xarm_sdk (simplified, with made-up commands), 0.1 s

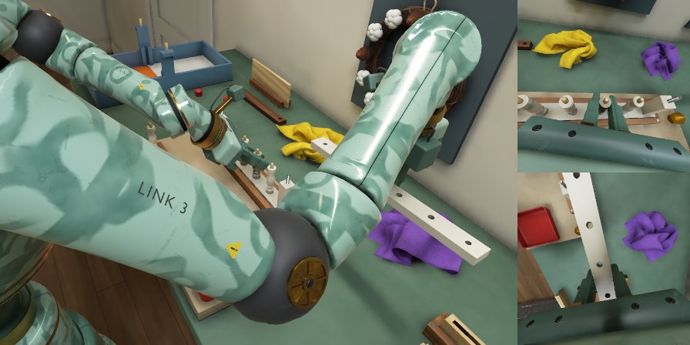R 492 -333 203, 0 2 -100, 98 -20 0, 27. L 508 -66 95, 70 -30 -65, -39 -92 0, 16. Base. Camera 73 -492 561, 55 54 -63, 73 -68 5
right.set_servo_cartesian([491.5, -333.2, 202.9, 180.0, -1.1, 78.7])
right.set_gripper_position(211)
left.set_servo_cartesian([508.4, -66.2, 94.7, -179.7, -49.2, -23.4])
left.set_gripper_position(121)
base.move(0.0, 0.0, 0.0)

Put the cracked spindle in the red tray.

right.set_servo_cartesian([491.4, -333.2, 203.0, 180.0, -1.1, 78.7])
right.set_gripper_position(132)
left.set_servo_cartesian([507.9, -66.0, 94.1, -179.8, -48.9, -23.4])
left.set_gripper_position(2)
base.move(0.0, 0.1, 0.0)
